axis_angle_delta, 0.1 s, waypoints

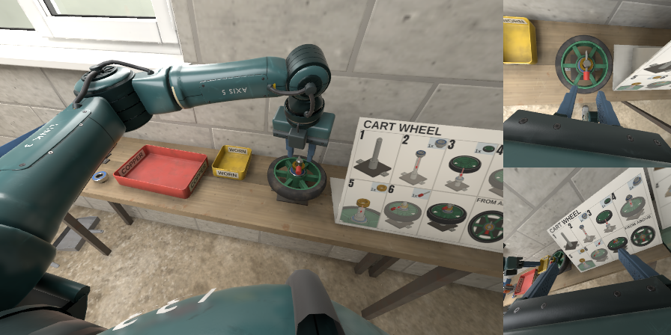R 344 -368 1102, 83 23 -51, 3 -93 -37, 110. L 491 -8 1012, 28 -10 -95, -19 -98 5, 36. Base. Head 14 43. Camera 110 20 1305, 71 17 -68, 24 -97 0

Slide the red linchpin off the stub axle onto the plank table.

right position: 0.0 0.0 -0.1
left position: 0.7 0.1 -1.4; rotation: 0.24 -0.24 0.94 10.7
base: 0.0 0.0 0.0
head: -0.3 -0.3
